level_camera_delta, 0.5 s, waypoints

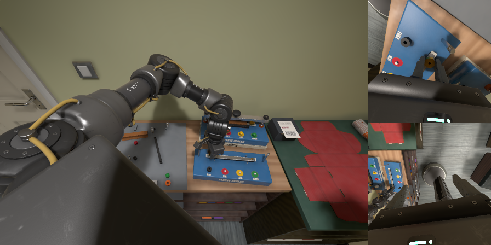R 427 236 -16, 0 100 0, 23 0 -97, 110. L 128 672 392, 1 100 0, -26 0 97, 25. Head 40 49. Camera 1601, 0 75 66, 100 0 0

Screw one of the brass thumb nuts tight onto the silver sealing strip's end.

L500503500500500500494
